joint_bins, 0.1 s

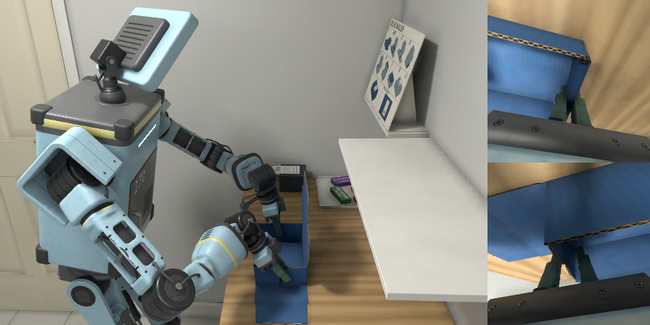R joints 54 25 -69 103 14 -81 68, 501 -84 46, 60 2 -80, -3 100 0, 26. L joints 55 27 -58 100 38 -93 57, 479 140 47, 26 1 -97, -3 100 0, 9. Torso joints 501. Base. Camera 501 -1133 865, -9 91 -41, 100 9 -4

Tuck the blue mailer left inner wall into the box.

132 132 134 140 138 118 127 61 129 128 128 129 128 127 128 0 127 128 128 128
